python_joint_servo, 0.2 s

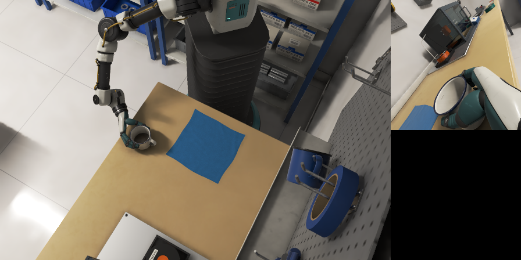R joints -36 60 67 -157 -48 -61, 302 -478 58, 66 72 -20, 74 -68 0, 74, tips 16 2 125, 21 91 126, 4 92 125, -12 92 121, -27 90 109. Torso joints 448. Camera 962 -423 1543, -39 11 -92, 28 96 0
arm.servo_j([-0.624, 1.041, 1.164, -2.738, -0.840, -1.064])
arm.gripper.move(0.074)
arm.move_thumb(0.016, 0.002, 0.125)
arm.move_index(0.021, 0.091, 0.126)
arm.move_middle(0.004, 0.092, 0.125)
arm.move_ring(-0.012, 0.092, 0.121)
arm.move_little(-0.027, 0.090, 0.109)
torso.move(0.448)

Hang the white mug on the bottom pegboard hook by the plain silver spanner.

arm.servo_j([-0.669, 1.080, 1.201, -2.664, -0.834, -1.097])
arm.gripper.move(0.059)
arm.move_thumb(0.016, 0.034, 0.123)
arm.move_index(0.020, 0.071, 0.125)
arm.move_middle(0.004, 0.083, 0.124)
arm.move_ring(-0.012, 0.086, 0.122)
arm.move_little(-0.027, 0.089, 0.109)
